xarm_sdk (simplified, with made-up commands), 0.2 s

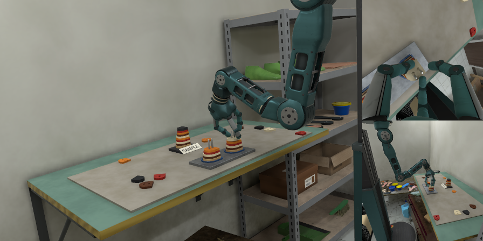R 443 -44 88, -1 -48 -88, -88 -41 24, 36, tips 0 -28 153, 19 11 151, -24 14 153. Base. Camera -428 905 409, 77 -61 -20, -64 -76 -11
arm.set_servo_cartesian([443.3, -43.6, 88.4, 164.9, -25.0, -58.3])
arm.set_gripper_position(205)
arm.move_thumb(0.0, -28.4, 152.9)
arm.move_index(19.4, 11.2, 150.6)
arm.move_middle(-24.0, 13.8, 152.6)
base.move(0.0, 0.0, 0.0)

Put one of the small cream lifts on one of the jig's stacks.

arm.set_servo_cartesian([443.5, -43.5, 85.5, 165.1, -25.0, -58.3])
arm.set_gripper_position(119)
arm.move_thumb(0.0, -24.3, 151.6)
arm.move_index(19.8, 11.3, 150.7)
arm.move_middle(-19.0, 10.9, 150.6)
